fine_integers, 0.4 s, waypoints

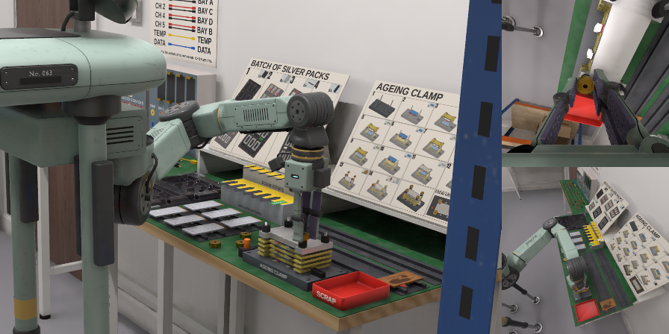R 568 -145 910, 0 0 -100, 97 25 0, 24. Base. Camera -547 -1298 1424, 63 74 -23, 77 -64 4
56829,-14452,91045,-19184,-24857,-69,2415,0,0,0

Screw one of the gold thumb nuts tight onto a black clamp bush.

56717,-14543,91065,-8451,-30265,-26,3916,-45,104,2
